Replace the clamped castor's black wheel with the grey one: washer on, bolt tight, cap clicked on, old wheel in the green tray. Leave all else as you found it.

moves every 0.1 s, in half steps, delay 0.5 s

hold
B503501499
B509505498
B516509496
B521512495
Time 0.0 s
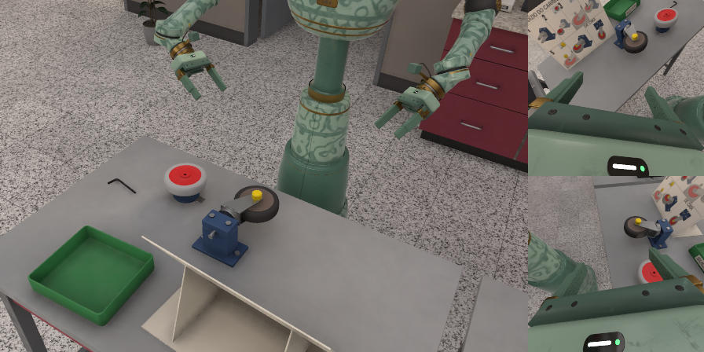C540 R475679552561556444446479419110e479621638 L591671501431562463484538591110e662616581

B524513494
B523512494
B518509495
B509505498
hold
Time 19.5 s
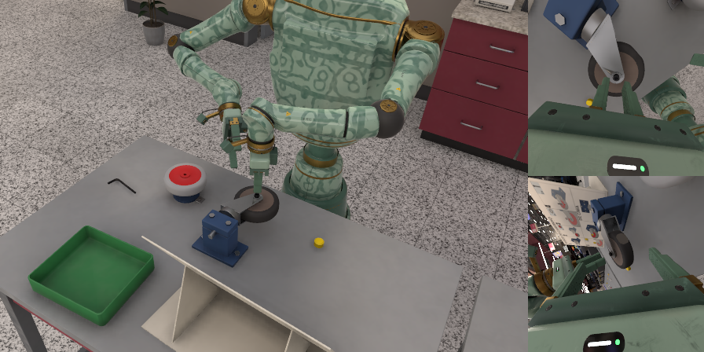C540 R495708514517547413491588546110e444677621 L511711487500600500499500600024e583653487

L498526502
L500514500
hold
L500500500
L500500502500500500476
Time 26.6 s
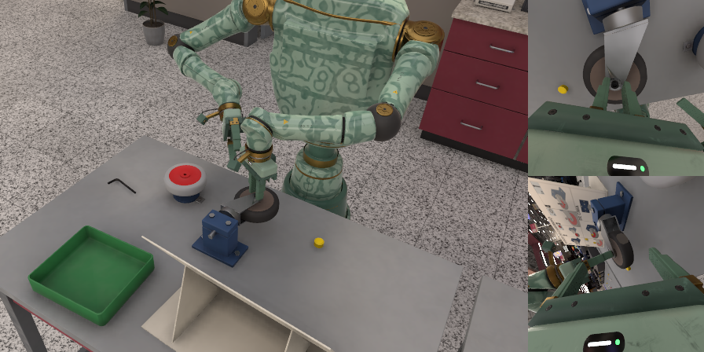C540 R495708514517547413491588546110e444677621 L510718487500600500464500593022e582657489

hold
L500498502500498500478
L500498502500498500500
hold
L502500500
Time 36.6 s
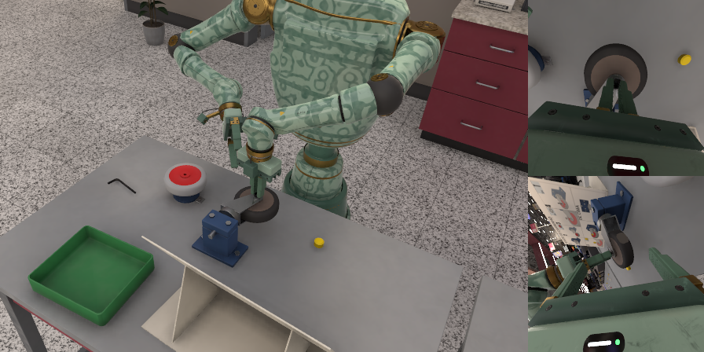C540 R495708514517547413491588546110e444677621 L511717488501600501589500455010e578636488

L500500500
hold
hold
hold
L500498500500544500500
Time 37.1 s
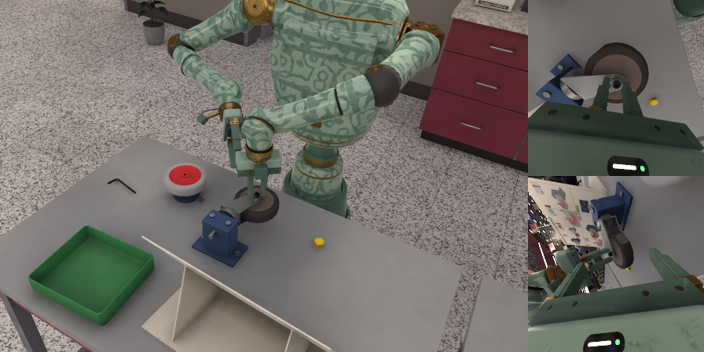C540 R495708514517547413491588546110e444677621 L510717487500600500598500521022e576632489

L502498502500590500500
L502500502500606500500
L500500500498606500500e502516498
L500500500498606498500
L500498502500606498500
L502500500500608500500
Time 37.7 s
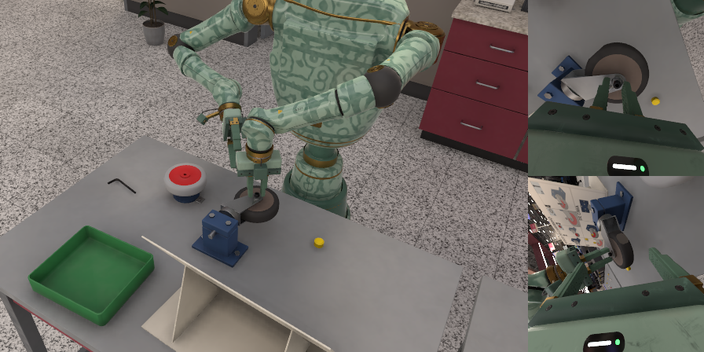C540 R495708514517547413491588546110e444677621 L510717487500600500600500498022e578635488

L500500500500606500500
L500500500500606500500
L500500502500606500500
L500500500498606500500
L502500500498606500500
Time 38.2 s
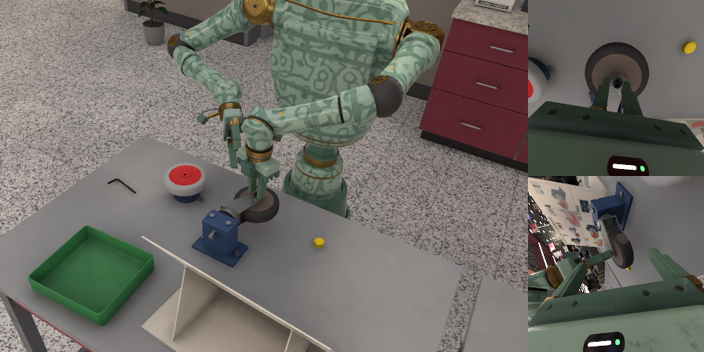C540 R495708514517547413491588546110e444676621 L510717487500600500552500414022e580640487

L502500502500606498500
L500498500500608498500
L498498500500606500500e502514502
L500500500500606500500
L502500502500606500500
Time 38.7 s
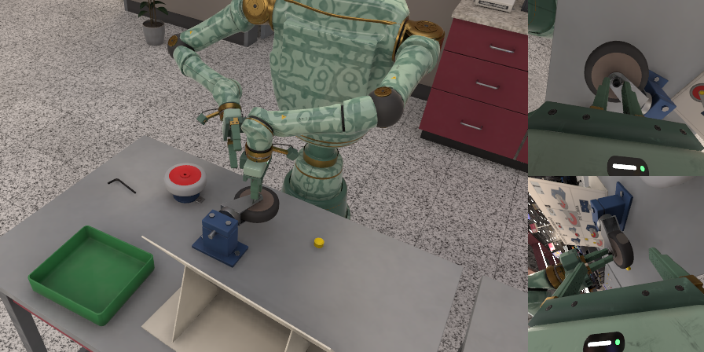C540 R495708514517547413491588546110e444676621 L510717487500600500456500410022e581647487

L500498502500606500500
L500500500500606500500
L500500500500606500500
L500500500500606500500e504510502
L500500502500606500500
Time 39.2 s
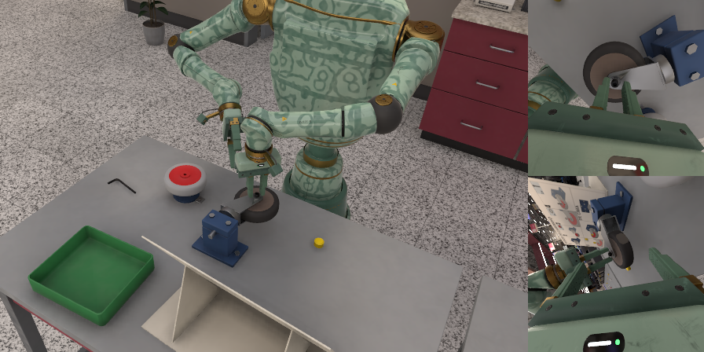C540 R495708514517547413491588546110e444677621 L510717487501600500400501490022e582652488

L500498502500606500500
L500498500500606502500
L500500500500606502500
L502500500498598500500
L500500502498562500500
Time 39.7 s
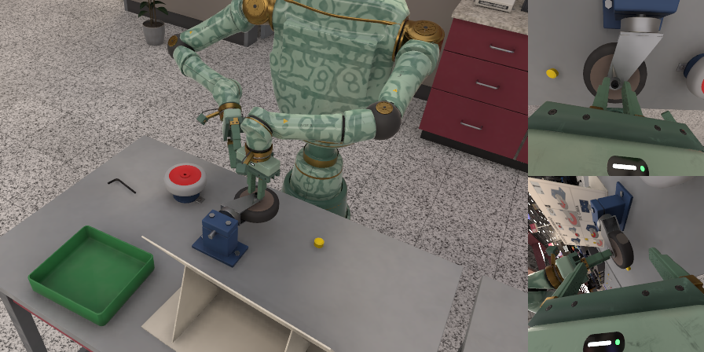C540 R495708514517547413491588546110e444677621 L510717487501600500439500579022e582656489

hold
hold
L500498500500500500478
hold
hold
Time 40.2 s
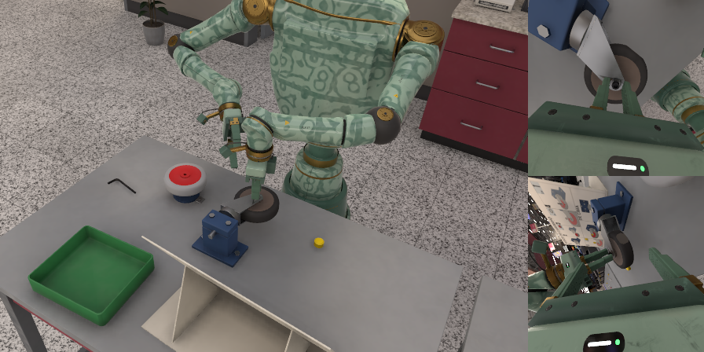C540 R495708514517547413491588546110e444677621 L510717487500600500527501596022e583660490

hold
L500498500500492500500
L500498500500454500500
L502498500500414500500
L502498502500398500500
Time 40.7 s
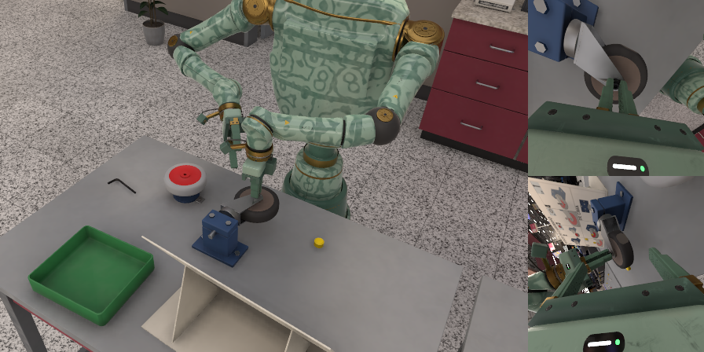C540 R495708514517547413491588546110e444677621 L510717487500600500532501595011e582660490

L502498502500396500500
L502498502500394502500e498480494
L502498504500394502500
L500500504502394500500
L500500506502392500500
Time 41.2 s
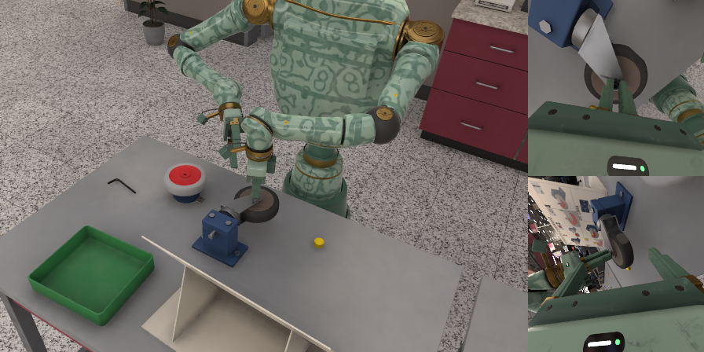C540 R495708514517547413491588546110e444677621 L510717487500600499488501599010e582658489

L500500506502394500500
L498500506502394502500
L498500506500394502500
L498500506502394502500e494478496
L496500506502394502500
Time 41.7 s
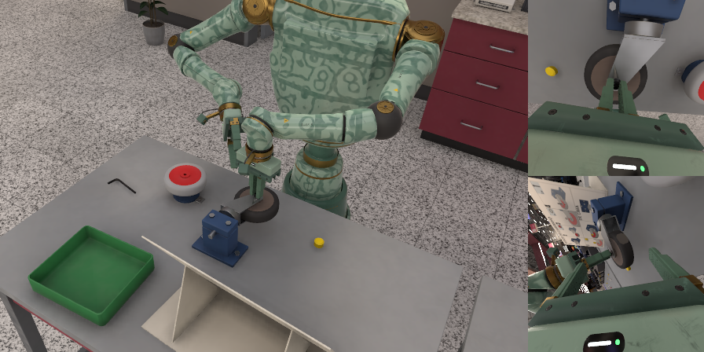C540 R495708514517547413491588546110e444677621 L510717487500600499410501544010e582653488

L496500506502394502500
L494500506502394502500
L494500506500394502500
L494500504500394502500
L492500504500394502500
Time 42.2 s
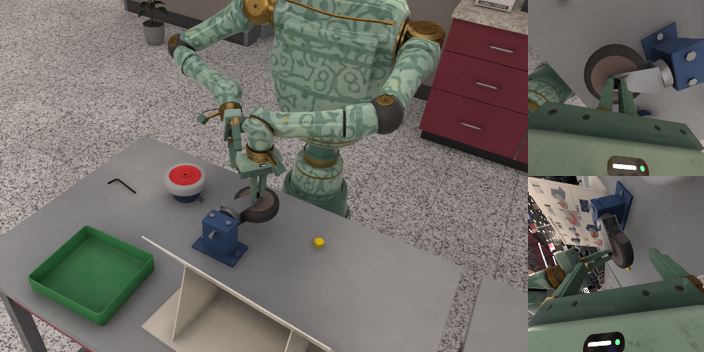C540 R495708514517547413491588546110e444677621 L511717487501600500415500447010e581648487

L492500502500394502500e492476502
L492500502500394502500e494474502
L492500500500394502500e496478502
L494500498500392504500e492474502
L494500498498394502500
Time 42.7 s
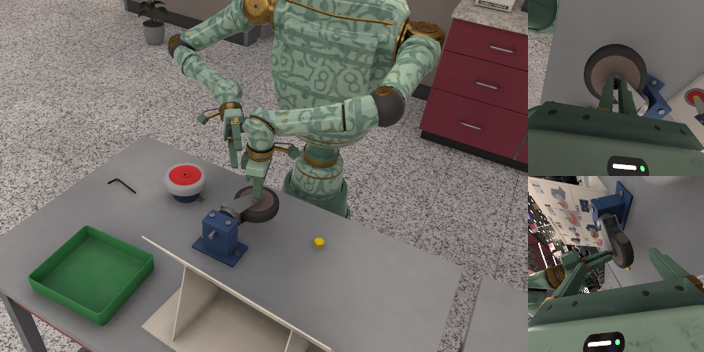C540 R495708514517547413491588546110e444677621 L511717487501600500499500400010e580643487

L494500498498394502500
L496500496498392502500
L496500496498402502512
L498500496498438502500
hold
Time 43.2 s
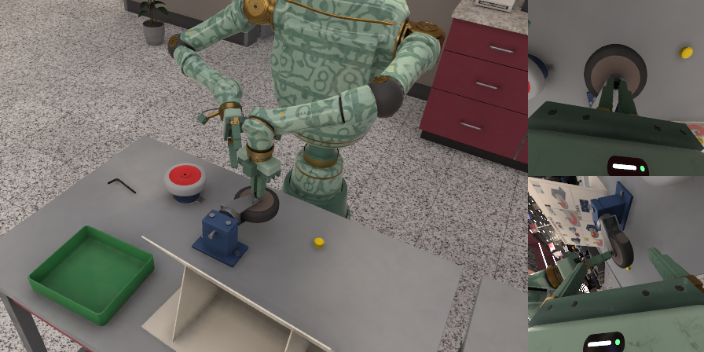C540 R495708514517547413491588546110e444677621 L511717488501600501584500446010e578636488

hold
hold
L500498500500500500500
hold
L500500500
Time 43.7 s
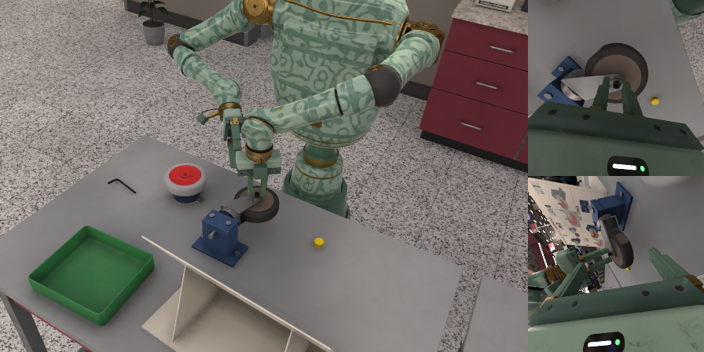C540 R495708514517547413491588546110e444677621 L510717487500600500598500521022e576632489

hold
L500500502500508500500
L500500502500546500500
L500498500500584500500
L502498500500602500500
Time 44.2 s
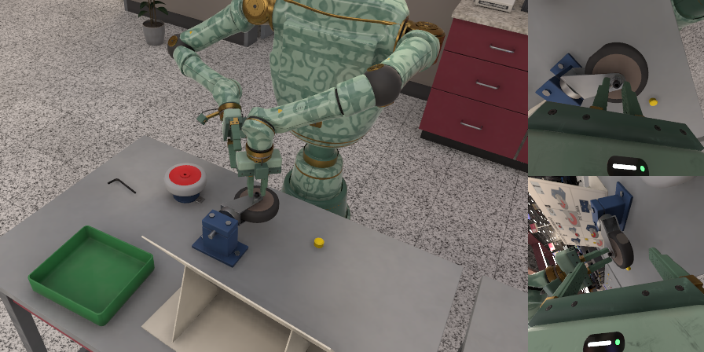C540 R495708514517547413491588546110e444677621 L510717487500600500598500521022e576632489

L502500500500606500500
L500500502500608500500
L500500502498608500500e504518498
L500500500498606500500
L500500502500606498500
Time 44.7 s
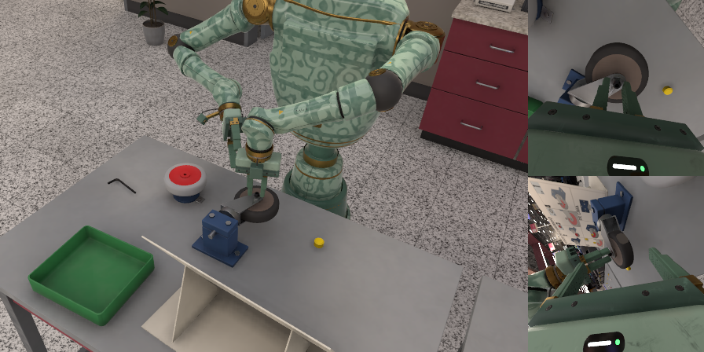C540 R495708514517547413491588546110e444677621 L510717487500600501595501469022e578636488

L500500500500606498500
L500500500500606500500
L500498500500606500500
L502498502500606500500
L502500500500606500500e504514500
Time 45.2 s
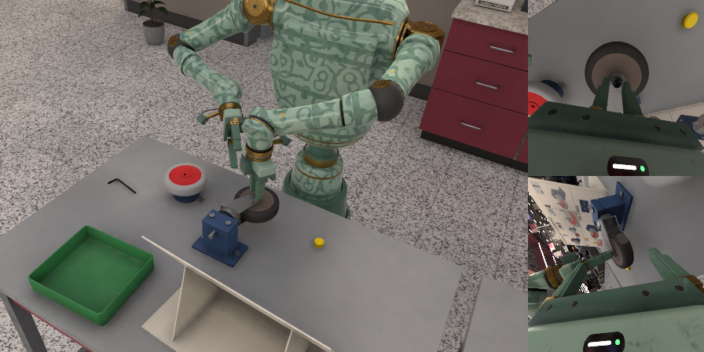C540 R495708514517547413491588546110e444677621 L510717487500600500524500403022e580642487

L500500500498606500500
L500500500498606500500
L500500500500606500500
L500498502500606500500
L500500502500606500500
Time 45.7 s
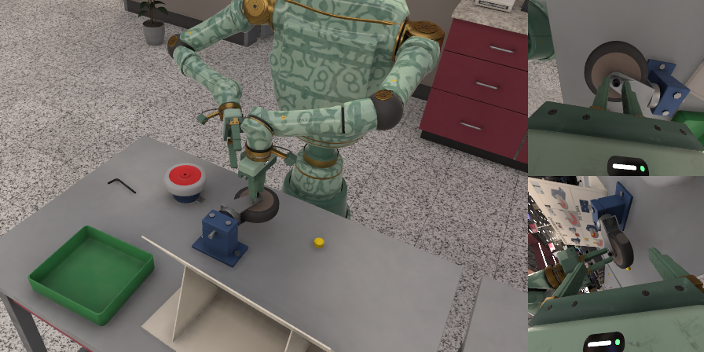C540 R495708514517547413491588546110e444677621 L510717487500600501431501428022e581648487

L500500500500606500500
L500500500500606500500
L500498500498606500500
L500498502498606500500
L500500502500606500500e502508502
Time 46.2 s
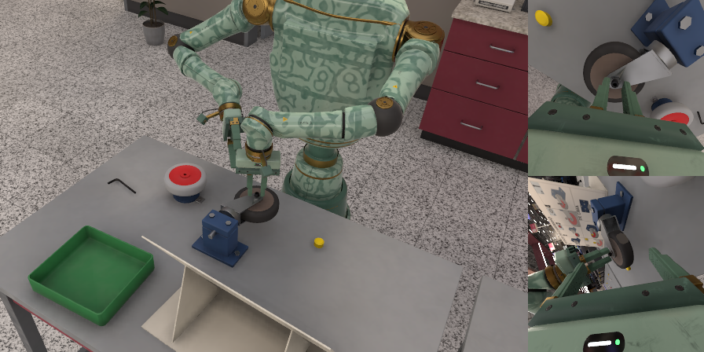C540 R495708514517547413491588546110e444677621 L510717487500600500402500520022e582653488

L500500502500606500500
L500498500500606500500
L502500500500600500500
L500500500500562500500
L500500500500522500500
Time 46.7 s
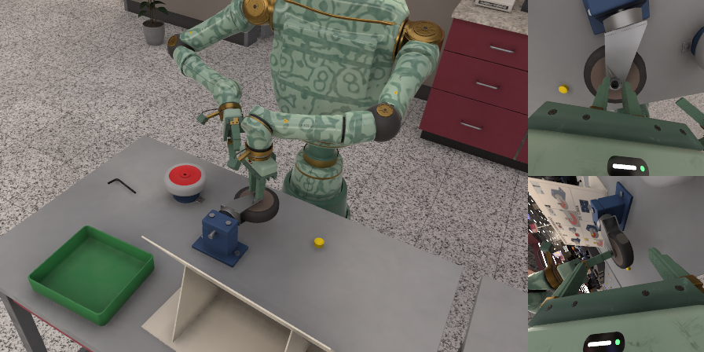C540 R495708514517547413491588546110e444677621 L510717487500600500465500594022e582657489

hold
L502498500500500500478
L502498500
hold
hold
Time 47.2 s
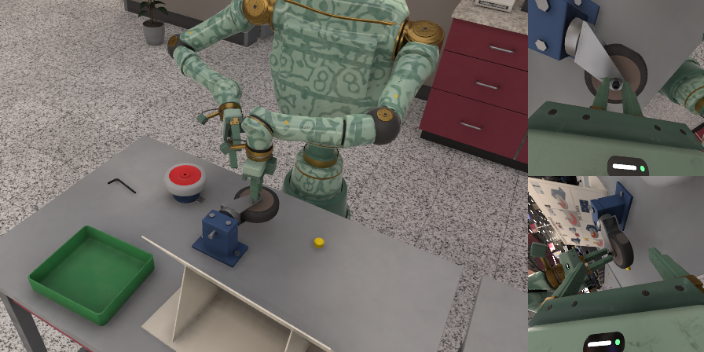C540 R495708514517547413491588546110e444677621 L510717487500600500531500595022e582659490

L500500500500492500500
L500500500500456500500
L500500500500416500500
L500500502500398500500
L500500502500396500500
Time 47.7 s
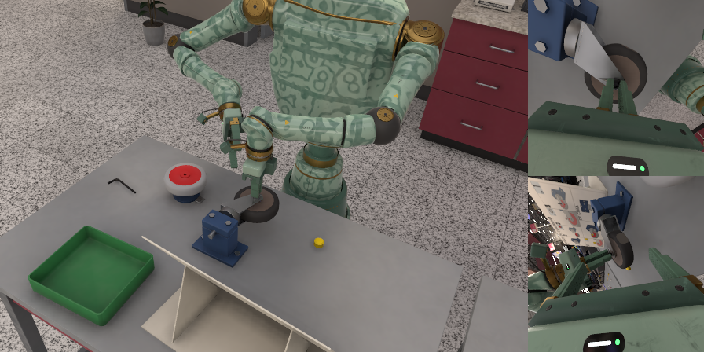C540 R495708514517547413491588546110e444677621 L510717487500600500531500595010e583659490

L500500502500396500500
L500500504500396500500
L500500504500396500500
L500500504500394502500
L500500506500396502500e496480496
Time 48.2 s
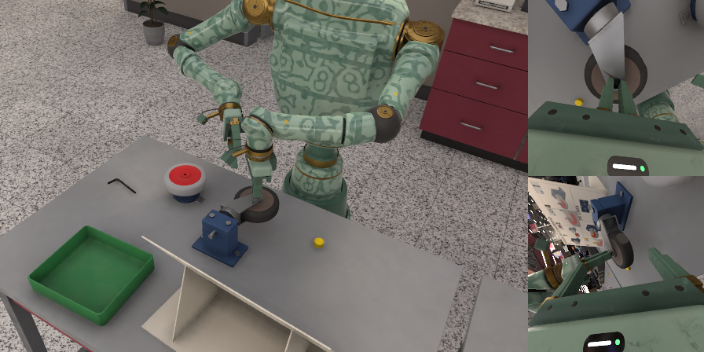C540 R495708514517547413491588546110e444677621 L510717487500600500461500592010e582657489

L498500506502396500500
L498500506502396500500
L498500506500396502500
L496500506500396502500
R502502500498500500486 L496500506502396502500
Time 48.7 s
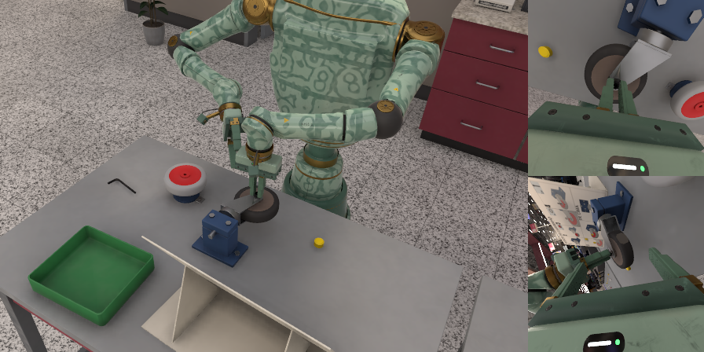C540 R495708514517547413491588546110e444677621 L510717487500600499402500517010e582652488

R516514492484506498500 L496500506502396502500
R530528486470512496484 L494500504500396502500e492476500
R538536486466514496500 L494500504500394502500
R538536486464514496487 L494500504500396502500
R536534484464514496500 L494500502500400502500
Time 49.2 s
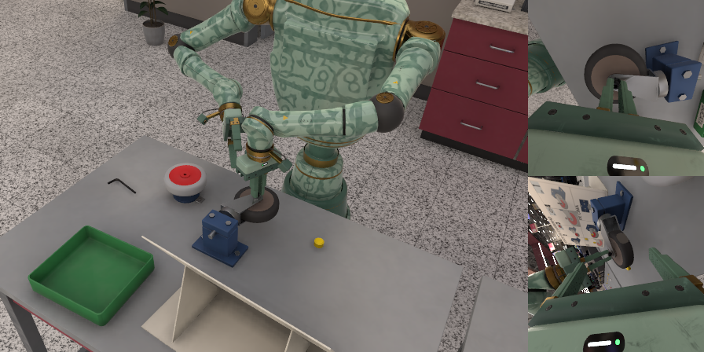C540 R495708514517546413491589546098e444677621 L511717487501600500431500427010e581648487

R534532488466514498500e684580547 L494500502500406504500
R524526494478510498500e660554539 L494500500500436504500
R508516502e586520521 L494500500500476502500
R500504500498502500491e546508508 L494500500500490500500
R506506486490504500500e602516499 L494500500500462502500
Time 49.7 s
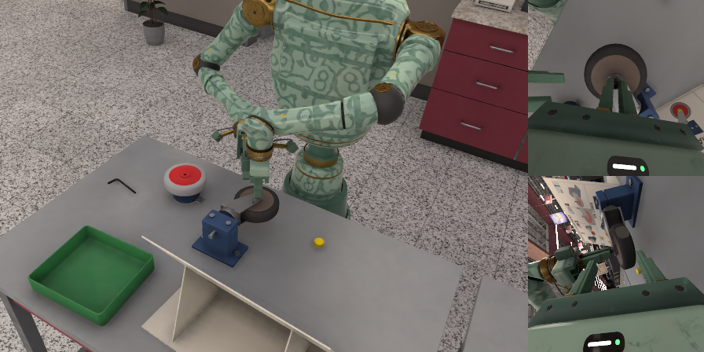C540 R505717509507518402498598518069e471700629 L511717487501600500521500402010e580642487

R514514474484506498500e682516477 L494500500498424502500
R514520468490506498500e650508461 L494500498498404502500
R506514462e562506454 L494500498498398502500
R500510454e506512452 L496500498498396502500
R498508452e492512454 L496500498498400502500
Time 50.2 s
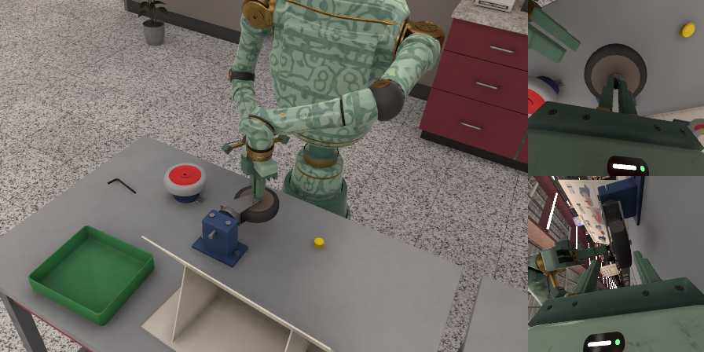C540 R508720507502505400499600505060e501708634 L511717488501600501559500419010e580640487

R500504466500500500500e490506468 L498500498500432502500
L498500498500472502500
hold
R502500502500500500460
R500500500500500500460
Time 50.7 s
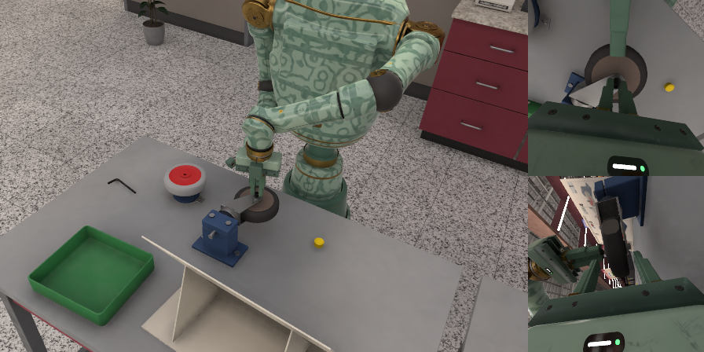C540 R510724496500500400500600500060e521711622 L510716488500600500600500500010e577634488

R500500498500500500460
R500500500500500500490
R500500500500500500490
R500500500500500500490
hold
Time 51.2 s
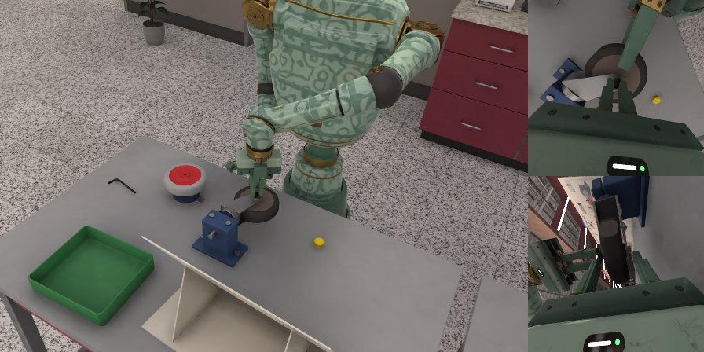C540 R510724495500500400500600500032e520711621 L510716488500600501599500513010e577633488

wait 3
L500498498
L500492498
L500474500
L500456500
L500448500
L500452500
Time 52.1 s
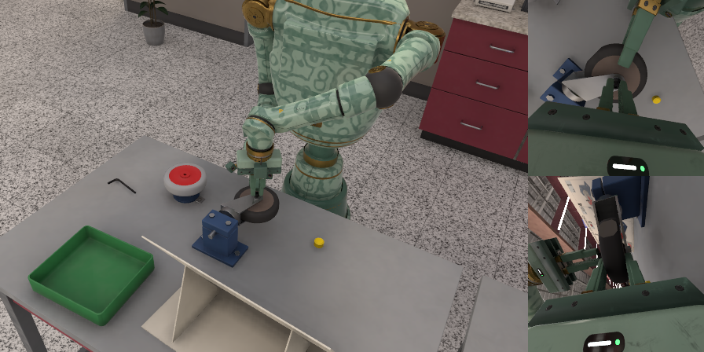C540 R510724495500499400500600499032e521711621 L510716488500600501599500513010e577633488

L500472500
L500490500
hold
hold
R508500512 L500480500
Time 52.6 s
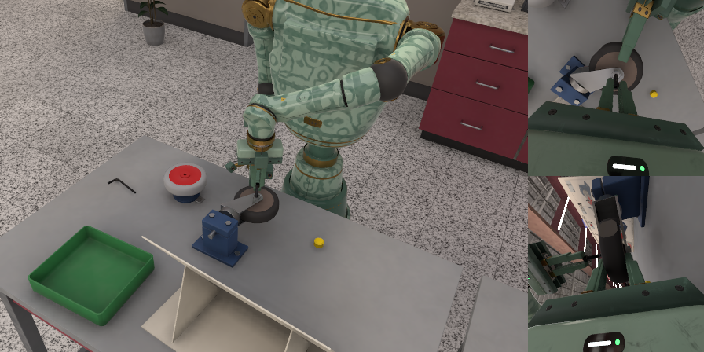C540 R510724495500499400500600499032e521711621 L510706488499600500599501512010e579626488

R516498526 L500462500
R520498536 L502462502
R524496540 L502472504
R530496552 L500486502
R534494562e530476558
R524488564500500498500e510476562
